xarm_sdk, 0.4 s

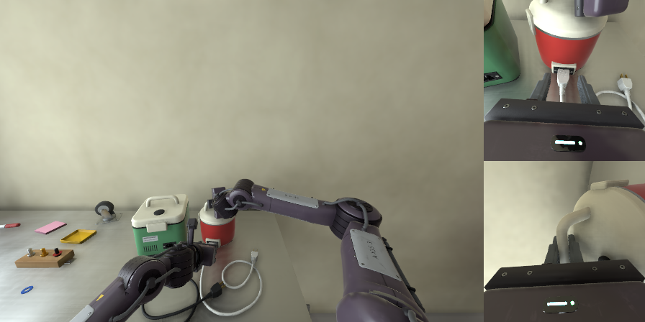R 655 -445 173, 84 -40 -38, -34 16 -92, 14. L 548 -326 80, 52 -70 -50, -80 -59 -1, 48. Camera 122 -70 512, 68 -69 -24, -71 -70 0
right.set_servo_cartesian([655.1, -445.4, 172.6, -112.3, 0.1, -115.4])
right.set_gripper_position(105)
left.set_servo_cartesian([548.4, -326.1, 79.6, -179.4, -60.0, -54.1])
left.set_gripper_position(372)

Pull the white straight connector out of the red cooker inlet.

right.set_servo_cartesian([655.8, -446.5, 167.5, -112.8, -0.1, -115.4])
right.set_gripper_position(1)
left.set_servo_cartesian([561.7, -342.5, 55.2, -179.3, -60.4, -54.2])
left.set_gripper_position(318)
